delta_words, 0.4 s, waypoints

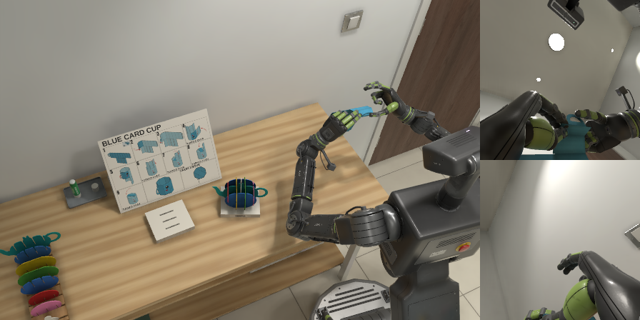R 500 1242 1253, -96 -5 -26, -18 -60 78, 79, tips 15 -1 124, 24 94 125, 7 93 125, -10 40 66, -21 39 60. L 456 1288 1228, 75 -29 59, -4 88 48, 0, tips 15 -43 124, 23 -53 125, 6 -53 125, -10 -43 56, -22 -42 51. Base. Camera 1643, 3 79 62, 100 -3 0

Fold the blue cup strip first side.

R right 15 down 19 near 11 close 1t500500500i500500500m500500500r500500500l500500500 L right 0 tipaway 0 open 1t505465480i496519491m499518490r500500500l500500500 B500500500
